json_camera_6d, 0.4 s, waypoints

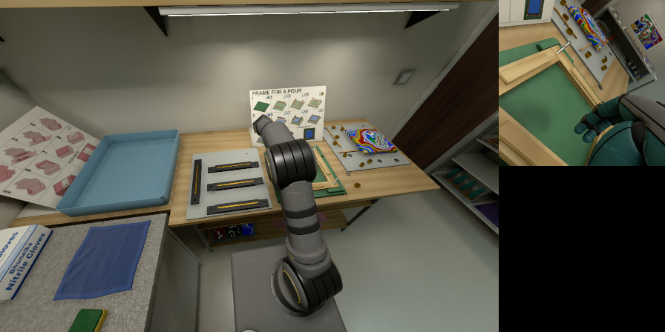R 156 -30 753, 2 73 68, 99 -11 10, 44, tips 12 11 104, 18 68 105, 3 68 105. Base. Head -9 49. Camera 654, 0 -66 -75
{"arm": {"position": [0.156, -0.030, 0.753], "rotation": [-0.148, -0.671, 0.726, 0.989, -0.112, 0.098], "gripper": 0.044, "thumb": [0.012, 0.011, 0.104], "index": [0.018, 0.068, 0.105], "middle": [0.003, 0.068, 0.105]}, "base": [0.000, 0.000, 0.000], "head": [-0.150, 0.850]}

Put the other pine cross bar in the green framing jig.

{"arm": {"position": [0.153, -0.004, 0.793], "rotation": [-0.156, -0.587, 0.794, 0.987, -0.119, 0.106], "gripper": 0.045, "thumb": [0.013, 0.010, 0.104], "index": [0.018, 0.068, 0.105], "middle": [0.003, 0.068, 0.105]}, "base": [0.000, 0.000, 0.000], "head": [-0.149, 0.848]}
